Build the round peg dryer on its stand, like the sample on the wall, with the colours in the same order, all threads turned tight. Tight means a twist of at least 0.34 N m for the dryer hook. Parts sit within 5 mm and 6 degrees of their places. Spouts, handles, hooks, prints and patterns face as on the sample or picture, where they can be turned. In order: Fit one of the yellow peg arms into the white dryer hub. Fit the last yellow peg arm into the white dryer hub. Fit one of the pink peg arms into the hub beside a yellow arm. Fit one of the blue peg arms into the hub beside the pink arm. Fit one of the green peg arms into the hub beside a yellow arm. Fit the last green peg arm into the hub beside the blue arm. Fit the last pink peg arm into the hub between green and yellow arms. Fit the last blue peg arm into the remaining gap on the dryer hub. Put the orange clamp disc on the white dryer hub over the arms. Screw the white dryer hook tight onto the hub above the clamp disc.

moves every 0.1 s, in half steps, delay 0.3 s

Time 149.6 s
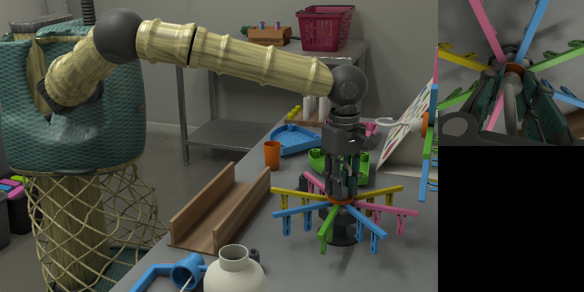C521 R561623502500600501408500461028e444536515

hold
hold
hold
hold
hold
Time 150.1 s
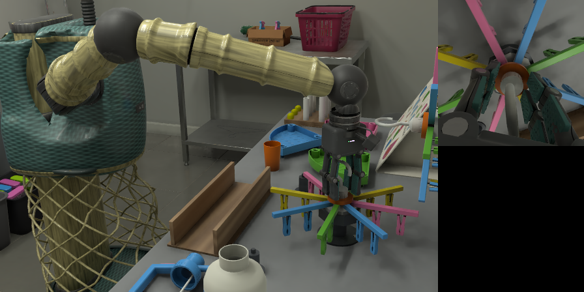C521 R561623503500600501407500464056e444536515

R499498502500506500500
R499492502498514499500
R499478502498524499500
R499458502500534500500
R497436501500532500500
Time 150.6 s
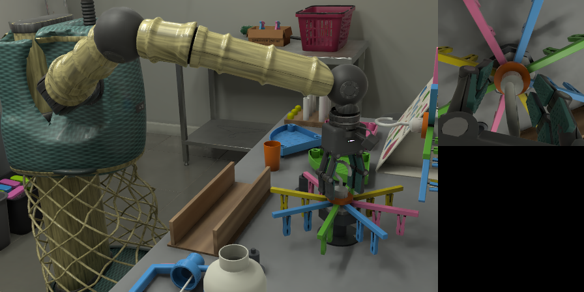C521 R561623503500600501405500467062e444535516

R499418502500518500500
R494408500499504497500
R486412497496500494500
R465432492488500485500
R439462488477500473500
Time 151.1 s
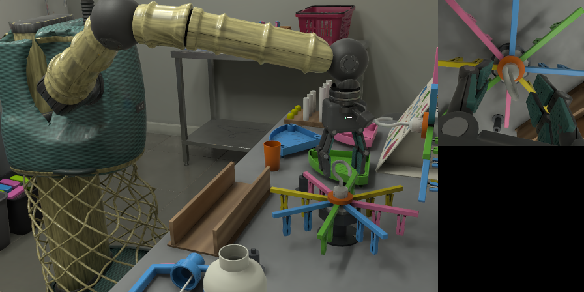C521 R561607503501600500401501489062e443529518

R418484485472500463500
R410492485471500461500
R415494489472498463500
R427494492475498466500e377480484
R443494494482500473500e404488491
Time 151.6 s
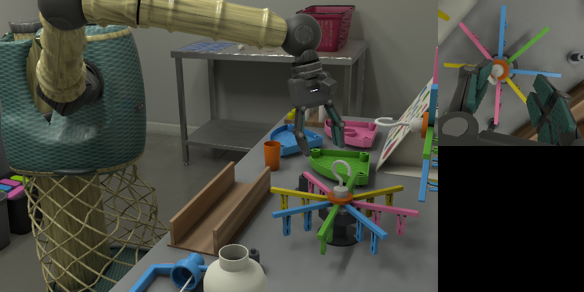C521 R546595499523596483403521487062e419517513

R461496496487500483500e439496492
R480500497492500491500
R492500499
hold
hold
